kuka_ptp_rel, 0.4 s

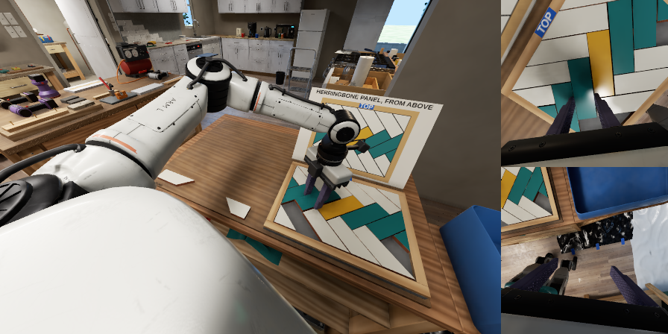R joints -14 126 33 119 -52 85 -137, 345 -293 252, 0 0 -100, 0 -100 0, 128. L joints 101 30 -112 87 101 -74 28, 513 164 47, 0 0 -100, -42 -91 0, 47. Torso joints 397. Base. Head 46 42. Camera 128 60 493, 52 53 -67, 72 -70 0

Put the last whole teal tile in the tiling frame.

L: PTP_REL {A1 -0.12, A2 -0.09, A3 -0.01, A4 -0.20, A5 0.03, A6 -0.02, A7 -0.11}
L: GRIP(62.4)
